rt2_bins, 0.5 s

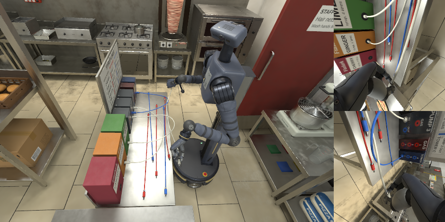R 353 -320 130, -5 -75 -66, 95 17 -27, 2, tips 16 36 124, 16 61 125, 7 45 63, -10 43 56, -22 42 51. L 270 447 129, -27 73 -63, -93 -3 37, 2, tips 15 -35 123, 17 -59 125, 6 -45 62, -10 -43 56, -22 -42 51. Base. Camera 366 924 1002, 1 -72 -70, -100 -7 6

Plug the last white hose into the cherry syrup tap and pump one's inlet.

0 130 159 141 124 147 178 255 127 124 130 127 131 130 128 128 128 128 128 128 128 128 128 133 120 141 128 173 80 255 128 130 129 128 127 129 128 128 128 128 128 128 128 128 128 128 128 128
